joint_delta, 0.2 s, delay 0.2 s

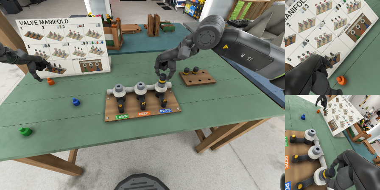R joints 102 49 -79 104 -90 67 -169, 518 -140 133, 0 0 -100, 70 72 0, 17, tips 15 24 124, 15 69 125, 6 44 74, -10 41 66, -22 39 60. L joints 98 53 -85 53 95 -58 -14, 664 457 64, 0 0 -100, -98 20 0, 45, tips 16 -6 125, 15 -88 125, 7 -43 74, -10 -40 66, -21 -40 59. Torso joints 210. Base. Head -6 41. Camera 139 -7 443, 66 -8 -75, -10 -100 1

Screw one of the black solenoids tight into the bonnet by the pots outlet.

R500499500500499500501483t502527493i504474491m500500497r500500497l501500498 L500500500500500500500499t500501500i500500500m500500500r500500500l500500499 B500500500
